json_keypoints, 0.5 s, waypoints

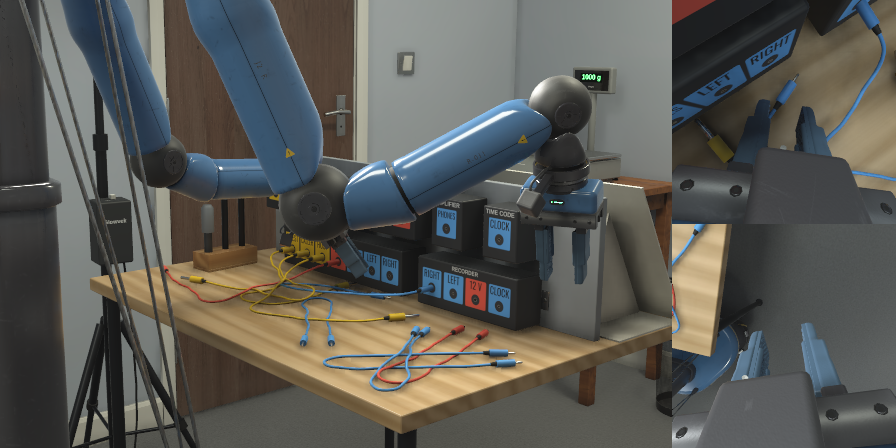R 464 -459 212, 23 12 -97, 48 -88 0, 34. L 619 203 63, 45 -38 -81, -64 -77 0, 28. Base. Camera -463 -1266 500, 56 81 -19, 82 -57 0
{"right": {"points": [436.4, -473.1, 327.5, 450.8, -435.0, 211.5, 476.4, -482.4, 211.6]}, "left": {"points": [565.0, 248.0, 160.3, 603.4, 184.6, 63.0, 633.8, 221.3, 62.8]}, "base": [0.0, 0.0, 0.000]}

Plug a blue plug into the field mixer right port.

{"right": {"points": [436.3, -472.8, 327.7, 450.8, -434.8, 211.6, 476.4, -482.2, 211.8]}, "left": {"points": [589.2, 228.0, 114.1, 627.8, 163.7, 17.1, 660.1, 202.6, 17.3]}}
